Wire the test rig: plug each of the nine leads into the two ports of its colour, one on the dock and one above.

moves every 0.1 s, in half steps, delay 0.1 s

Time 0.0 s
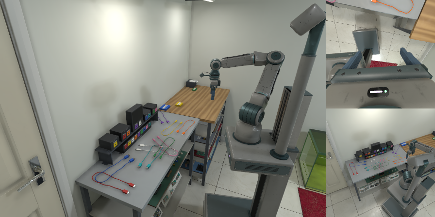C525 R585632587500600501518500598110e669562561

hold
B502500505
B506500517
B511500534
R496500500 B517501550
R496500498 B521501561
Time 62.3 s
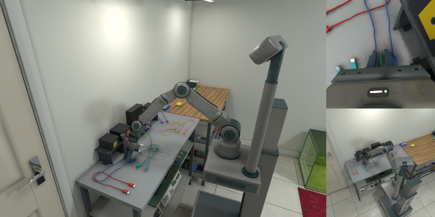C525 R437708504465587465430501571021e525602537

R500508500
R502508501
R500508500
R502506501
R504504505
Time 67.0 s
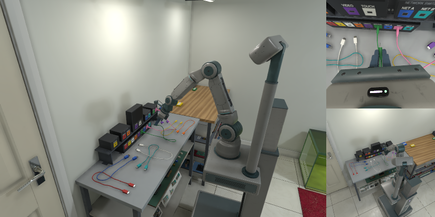C525 R486682581453587517534500594009e568570538

R548490616500520500500
R544490616501508498500
R531492618
R514494615e497526555
R484500594e476532548
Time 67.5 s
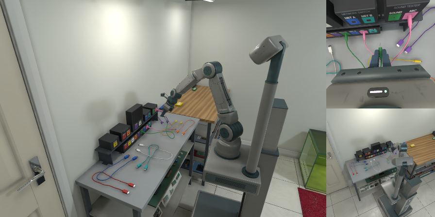C525 R495680613455587521542499591009e570574550

R457506570502502501500
R449510543
R460508523
R478504511
hold
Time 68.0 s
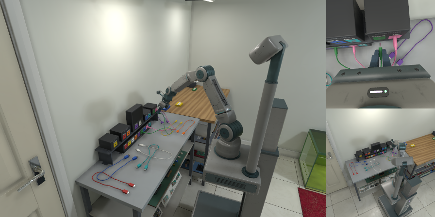C525 R486681624455587522543499590009e562582557

hold
hold
R500498500
R496498503497500501500
R492496502
R489498503
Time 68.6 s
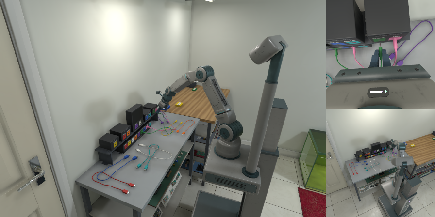C525 R485681624455587521543500590009e561582558

R490498501
R491498504
R490498506499498502500
R488500505
R488500505
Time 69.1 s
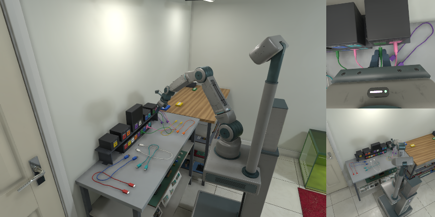C525 R483681625455587520542501591010e560583558

R484500507
R484500507
R482500508
R479500509
R475500512
